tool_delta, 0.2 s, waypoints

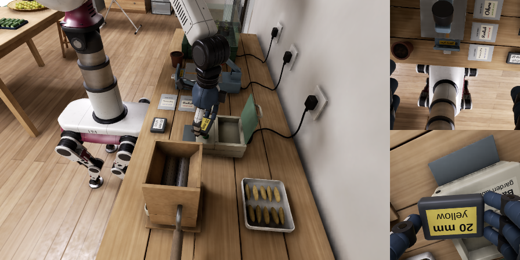R 46 462 488, -1 100 0, 37 0 93, 70, tips 0 -47 145, 23 40 147, 0 40 146, -23 40 147. L -37 199 863, 0 100 0, -7 0 -100, 126, tips 0 76 145, 23 -74 147, 0 -74 147, -23 -74 147. Camera 1391, 3 72 70, 100 -4 0

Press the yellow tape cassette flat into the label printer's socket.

R436557514500499466486t500515499i500490499m500491499r500491499 L500500500500500500500
